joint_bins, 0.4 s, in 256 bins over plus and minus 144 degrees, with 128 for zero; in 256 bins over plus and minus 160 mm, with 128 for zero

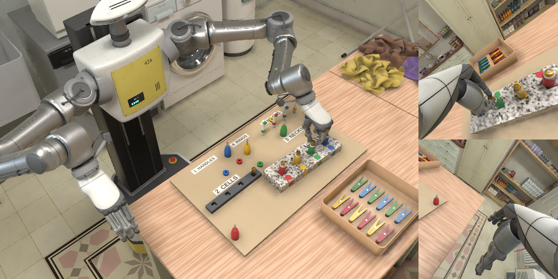R joints 54 89 -21 102 -98 86 -148, 567 -405 249, 0 0 -100, 100 -8 0, 104, tips 9 -10 133, 25 112 135, 7 113 135, -11 113 131. L joints 73 66 -68 109 58 -69 65, 720 258 107, 2 0 -100, -100 0 -2, 2, tips 16 -37 134, 17 -62 135, 7 -49 68, -11 -47 60. Torso joints 620. Base. Camera 1128 -572 1076, -51 45 -73, 70 71 -6

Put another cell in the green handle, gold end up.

128 128 128 128 128 128 128 255 128 128 128 128 128 128 128 128 128 128 128 128 129 128 126 128 128 129 129 0 128 128 128 128 128 128 128 128 128 128 128 128 126 128 128 128
